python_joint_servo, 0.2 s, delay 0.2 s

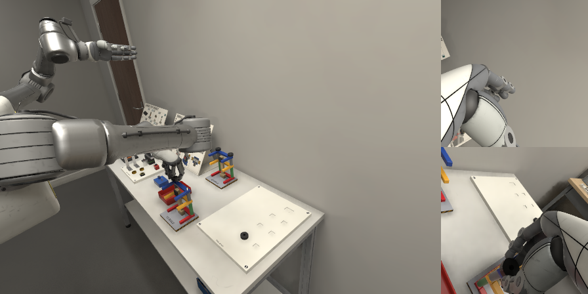R joints 72 21 -85 103 68 -115 173, 552 -18 171, -2 5 -100, 24 -97 -5, 23, tips 15 29 134, 26 68 135, 7 68 135, -12 46 60. L joints 72 66 -20 131 -133 85 -31, 582 134 694, 66 -75 -11, -74 -67 12, 104, tips 9 10 133, 25 -112 135, 7 -113 135, -11 -113 131. Torso joints 898. Base. Camera 8 -705 684, 72 55 -42, 57 -81 -9
right.servo_j([1.265, 0.367, -1.475, 1.802, 1.188, -2.001, 3.022])
right.gripper.move(0.023)
right.move_thumb(0.015, 0.029, 0.134)
right.move_index(0.026, 0.068, 0.135)
right.move_middle(0.007, 0.068, 0.135)
right.move_ring(-0.012, 0.046, 0.060)
left.servo_j([1.253, 1.147, -0.356, 2.282, -2.316, 1.484, -0.541])
left.gripper.move(0.104)
left.move_thumb(0.009, 0.010, 0.133)
left.move_index(0.025, -0.112, 0.135)
left.move_middle(0.007, -0.113, 0.135)
left.move_ring(-0.011, -0.113, 0.131)
torso.move(0.898)
base.move(0.000, 0.000, 0.000)

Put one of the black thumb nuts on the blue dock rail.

right.servo_j([1.383, 0.443, -1.676, 1.953, 1.053, -1.787, 2.762])
right.gripper.move(0.027)
right.move_thumb(0.015, 0.027, 0.134)
right.move_index(0.026, 0.071, 0.135)
right.move_middle(0.007, 0.070, 0.135)
left.servo_j([1.255, 1.147, -0.357, 2.283, -2.316, 1.486, -0.540])
